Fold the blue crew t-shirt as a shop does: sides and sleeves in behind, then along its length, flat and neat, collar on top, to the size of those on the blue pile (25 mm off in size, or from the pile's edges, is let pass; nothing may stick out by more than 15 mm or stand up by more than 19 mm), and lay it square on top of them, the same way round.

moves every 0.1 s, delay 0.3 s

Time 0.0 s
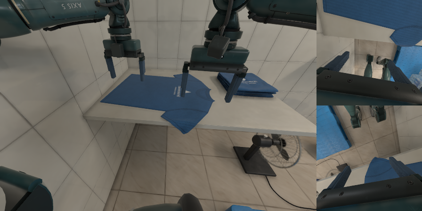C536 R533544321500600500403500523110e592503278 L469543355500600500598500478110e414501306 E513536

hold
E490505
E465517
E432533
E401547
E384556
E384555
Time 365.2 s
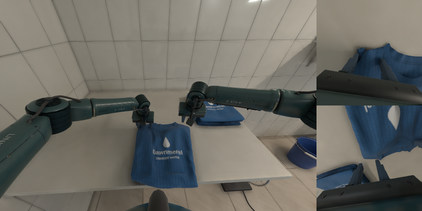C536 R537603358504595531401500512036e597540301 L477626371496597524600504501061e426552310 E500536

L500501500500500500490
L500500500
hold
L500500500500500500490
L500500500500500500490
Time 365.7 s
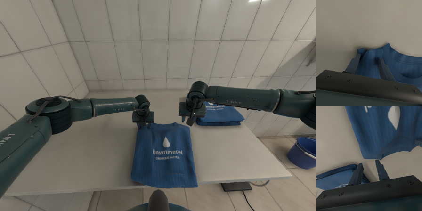C536 R537603358504595531401500512036e597540301 L477626371496597524600504501051e426552310 E500536

hold
L500500500500500500503
L500500500500500500492
L500500500500500500490
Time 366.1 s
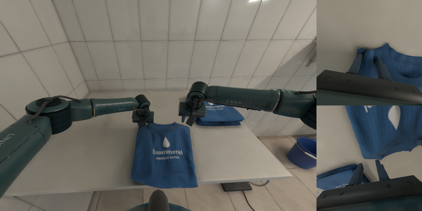C536 R537603358504595531401500512036e597540301 L477626371496597524600504501041e426552310 E500536

hold
hold
L500500500500500500490
L500500500500500500490
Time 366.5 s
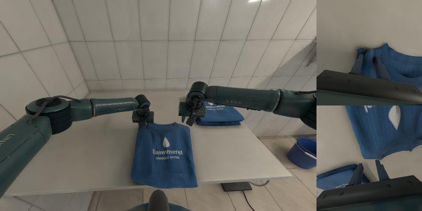C536 R537603358504595531401500512036e597540301 L477626371496597524600504501034e426552310 E500536

L500500500500500500490
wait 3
L499500500500500500503
hold
L500500500500500500490
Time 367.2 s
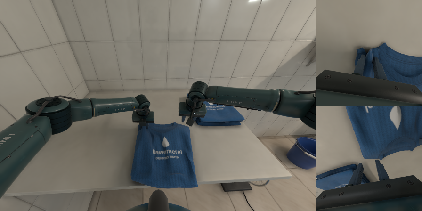C536 R537603358504595531401500512036e597540301 L477626371496597524600504501024e426552310 E500536

hold
hold
hold
L500500500500500501492
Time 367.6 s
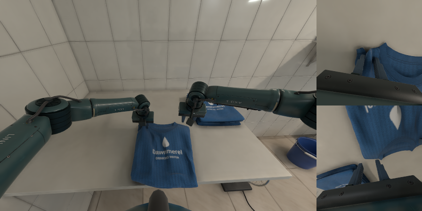C536 R537603358504595531401500512036e597540301 L477626370496597524600504501021e425552310 E500536

hold
hold
hold
L499500501500500500495
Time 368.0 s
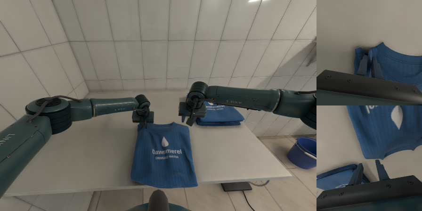C536 R537603358504595531401500512036e597540301 L477626370495597524600505501008e426551310 E500536

hold
L500501500
hold
hold
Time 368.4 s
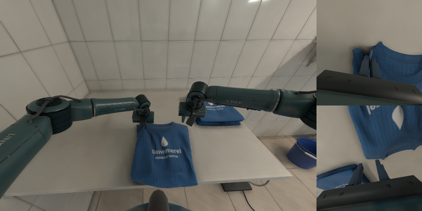C536 R537603358504595531401500512036e597540301 L477626371495597524600505501005e426551310 E500536

L500500500
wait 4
L500496500500499499500
L500492499
L501489498500500498500
L501487498500500498500
L501485497500499498500
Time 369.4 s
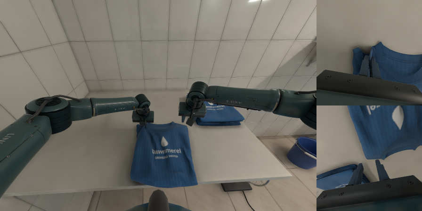C536 R537603358504595531401500512036e597540301 L477624370496597524600504502005e425551310 E500536

L501483496500499498500
L500482496500498498500
L500482495
L500481493500498499500
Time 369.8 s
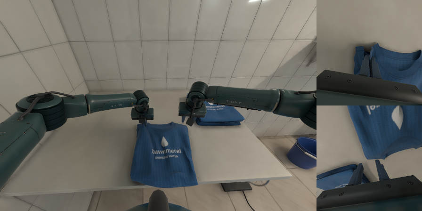C536 R537603358503595531401500512036e597540301 L478618369498597524600501502005e422547309 E500536

L499480490500496500500
L499480488500496500500
L499479487499497500500
L498479485499497500500
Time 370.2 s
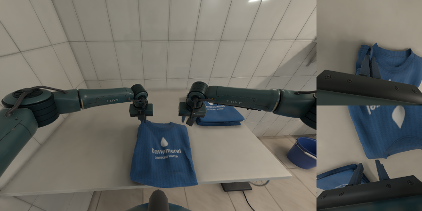C536 R537603358503595531401500512036e597540301 L477609366499597524600500506005e419543309 E500536

L498479484500496500500
L498479483500496500500
L499480482500496500500
L498480482500496500500
